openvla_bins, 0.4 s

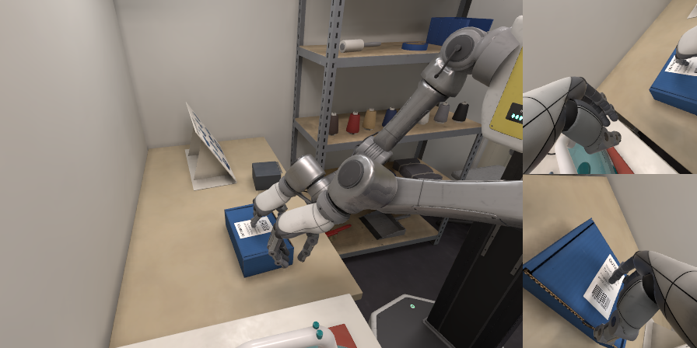R 20 146 926, -2 55 84, -95 26 -20, 51, tips 11 6 134, 20 98 136, 7 47 80, -11 43 71. L 69 173 619, 1 86 51, 99 7 -13, 17, tips 16 -34 134, 25 -67 135, 7 -67 135, -11 -67 131. Base. Camera 700, 0 -86 -51

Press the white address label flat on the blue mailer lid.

105 135 111 121 115 144 121 128 128 128 125 129 127 128 128 128 128 128 128 128 128 128 128 128 128 40 128 128 128 128 128 128 128 128 128 128 128 128 128 128 128
